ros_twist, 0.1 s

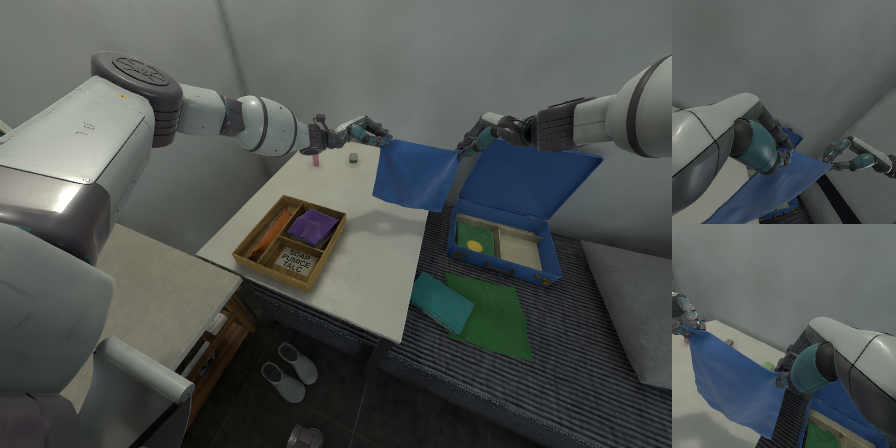R 883 -99 326, 18 38 -91, 95 18 26, 0, tips 21 50 154, 32 65 156, 7 61 153. L 885 139 319, -7 -98 -17, -98 10 -17, 0, tips 18 -48 153, 30 -63 154, 4 -63 156. Base. Head 22 49. Camera 172 29 691, 61 25 -75, 37 -93 0

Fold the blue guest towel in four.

right_twist: {linear: {x: 0.000, y: 0.000, z: 0.000}, angular: {x: 0.00, y: 0.00, z: 0.00}}
right_gripper: {position: 0.000}
right_thumb: {thumb_x: 0.000, thumb_y: 0.000, thumb_z: 0.000}
right_index: {index_x: 0.000, index_y: 0.000, index_z: 0.000}
right_middle: {middle_x: 0.000, middle_y: 0.000, middle_z: 0.000}
left_twist: {linear: {x: 0.000, y: 0.000, z: 0.000}, angular: {x: 0.00, y: 0.00, z: 0.00}}
left_gripper: {position: 0.000}
left_thumb: {thumb_x: 0.000, thumb_y: 0.000, thumb_z: 0.000}
left_index: {index_x: 0.000, index_y: 0.000, index_z: 0.000}
left_middle: {middle_x: 0.000, middle_y: 0.000, middle_z: 0.000}
cmd_vel: {linear: {x: 0.000, y: 0.000}, angular: {z: 0.00}}
head: {pan: 0.00, tilt: 0.00}
